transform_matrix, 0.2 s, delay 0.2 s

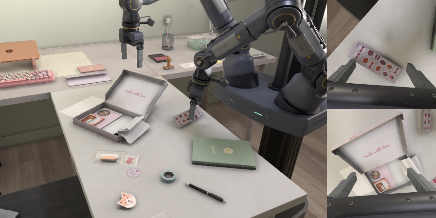R 515 -341 235, 0 0 -100, 0 100 0, 110. L 360 -111 73, -3 -17 -98, 83 55 -12, 110. Camera 1100 658 628, -53 -70 -47, -81 59 3
right matrix: -1.000 -0.003 -0.002 0.515 -0.003 1.000 0.002 -0.341 0.002 0.002 -1.000 0.235; gripper: 0.110
left matrix: -0.560 0.828 -0.031 0.360 0.819 0.548 -0.173 -0.111 -0.127 -0.122 -0.984 0.073; gripper: 0.110

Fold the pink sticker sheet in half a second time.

right matrix: -1.000 -0.003 -0.001 0.514 -0.003 1.000 0.002 -0.341 0.001 0.002 -1.000 0.235
left matrix: -0.182 0.983 -0.008 0.362 0.983 0.182 -0.020 -0.122 -0.019 -0.012 -1.000 0.075
